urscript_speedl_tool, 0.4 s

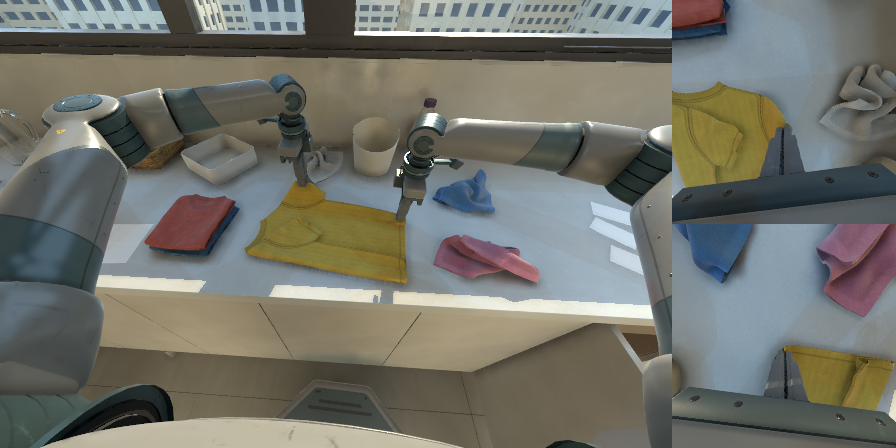R 193 479 468, 1 100 8, -18 8 -98, 2. L -107 437 577, 2 100 8, 18 -9 98, 3. Base. Head 6 47. Camera 518, 0 74 67, 100 0 0

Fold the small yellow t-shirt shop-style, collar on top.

speedl(in_tool([0.000, 0.049, -0.028, 0.17, 0.00, 0.00]), a=5) # right
rq_move(255) # right
speedl(in_tool([-0.001, -0.133, -0.073, -0.14, 0.00, 0.00]), a=5) # left
rq_move(251) # left
set_base([0.000, 0.000, 0.000])
set_head([0.00, 0.00])
